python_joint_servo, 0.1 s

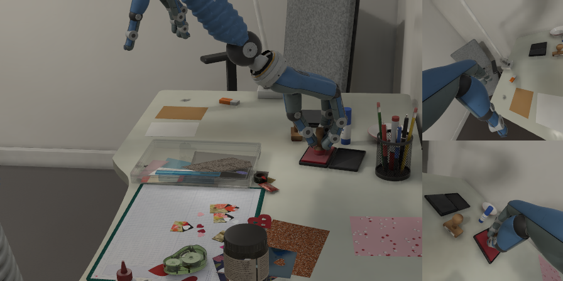R joints 108 -8 -19 79 21 11 12, 878 -409 806, 13 -9 -99, 90 -41 16, 0, tips 27 61 198, 37 86 199, 6 89 200, -22 82 194. L joints 136 -4 11 102 77 11 -71, 760 149 972, 0 0 -100, -100 0 0, 154, tips 26 17 196, 37 -167 199, 7 -168 200, -22 -169 194. Torso joints 280. Camera -227 -1596 1520, 51 76 -41, 82 -57 -5
right.servo_j([1.890, -0.146, -0.338, 1.384, 0.367, 0.189, 0.202])
right.gripper.move(0.000)
right.move_thumb(0.027, 0.061, 0.198)
right.move_index(0.037, 0.086, 0.199)
right.move_middle(0.006, 0.089, 0.200)
right.move_ring(-0.022, 0.082, 0.194)
left.servo_j([2.381, -0.065, 0.198, 1.774, 1.345, 0.190, -1.247])
left.gripper.move(0.154)
left.move_thumb(0.026, 0.017, 0.196)
left.move_index(0.037, -0.167, 0.199)
left.move_middle(0.007, -0.168, 0.200)
left.move_ring(-0.022, -0.169, 0.194)
torso.move(0.280)

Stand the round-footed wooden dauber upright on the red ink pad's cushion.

right.servo_j([1.885, -0.146, -0.338, 1.380, 0.368, 0.190, 0.202])
right.move_thumb(0.025, 0.063, 0.197)
right.move_index(0.037, 0.087, 0.199)
right.move_middle(0.007, 0.086, 0.200)
right.move_ring(-0.022, 0.083, 0.194)
left.servo_j([2.380, -0.065, 0.197, 1.773, 1.347, 0.189, -1.248])
